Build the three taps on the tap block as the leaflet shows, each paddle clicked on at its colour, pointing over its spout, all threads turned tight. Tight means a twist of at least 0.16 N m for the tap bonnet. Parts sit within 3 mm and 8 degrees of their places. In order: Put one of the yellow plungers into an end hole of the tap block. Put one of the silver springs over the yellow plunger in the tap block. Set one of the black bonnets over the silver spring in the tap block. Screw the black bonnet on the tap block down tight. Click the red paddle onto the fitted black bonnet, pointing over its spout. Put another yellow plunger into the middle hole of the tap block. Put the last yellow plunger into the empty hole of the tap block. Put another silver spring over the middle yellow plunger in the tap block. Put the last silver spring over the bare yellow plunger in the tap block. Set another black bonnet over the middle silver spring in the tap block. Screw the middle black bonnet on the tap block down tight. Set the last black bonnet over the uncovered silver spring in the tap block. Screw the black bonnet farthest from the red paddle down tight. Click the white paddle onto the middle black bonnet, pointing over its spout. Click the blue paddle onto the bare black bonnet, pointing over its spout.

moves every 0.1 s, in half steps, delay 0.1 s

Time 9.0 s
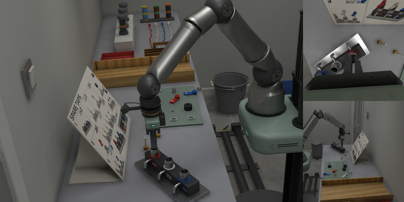C528 R487708556500600500494500600007e550603603

hold
R500500500
R500500500500498500500
hold
R500500500500500500513
hold
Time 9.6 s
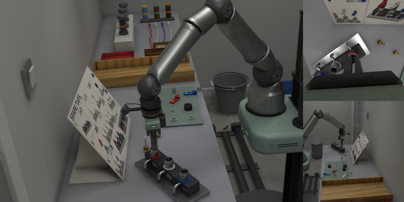C528 R487708556500600500493500600007e550603602

hold
hold
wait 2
R500482500
R500460502
R503428516
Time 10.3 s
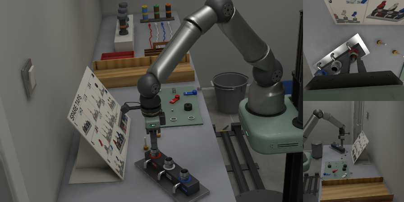C528 R487705556500600500493500600020e550603603

R505410534500500500510
R512422567
R516452597502502500500
R519484614
R520508618500502500500
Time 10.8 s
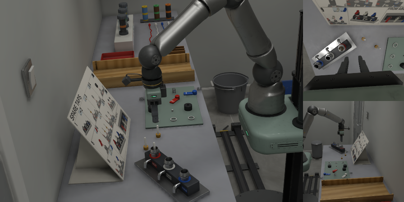C528 R490687574500600500494500600030e561593613

R521522620
R520526618
R520526616502502498500
R518526619
R518526619500502500500
